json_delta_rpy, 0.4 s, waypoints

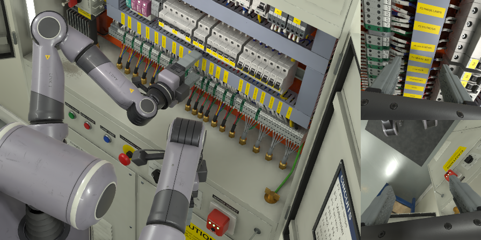R 337 54 208, 0 0 -100, 0 100 0, 94. L 425 473 195, 71 71 0, -1 0 100, 67. Camera 192 -657 1260, 12 66 -74, 99 -12 6

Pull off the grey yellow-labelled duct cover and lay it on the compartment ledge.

{"right": {"position": {"x": 0.1, "y": -0.3, "z": 0.0}}, "left": {"position": {"x": 14.8, "y": 15.1, "z": -1.3}, "rotation": {"roll": 0.0, "pitch": 0.1, "yaw": 0.0}, "grip": 0.28}}
